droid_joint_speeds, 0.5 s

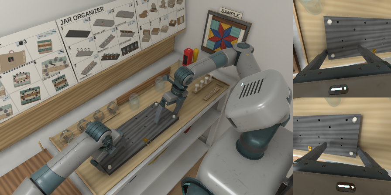R joints 90 55 -93 133 -97 74 -94, 482 -190 47, 13 22 -97, -10 -97 -24, 128. L joints 84 49 -85 132 81 -79 89, 485 154 47, 13 -22 -97, 9 -97 24, 128. Torso joints 620. Base. Camera 13 413 887, 52 -51 -68, -70 -71 0

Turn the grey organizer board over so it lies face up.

[0.22, -0.02, 0.17, -0.06, 0.42, 0.18, -0.05, 0.00, 0.22, -0.03, 0.16, -0.07, 0.42, -0.16, -0.02, 0.00, 0.000, 0.000, 0.000, 0.000]
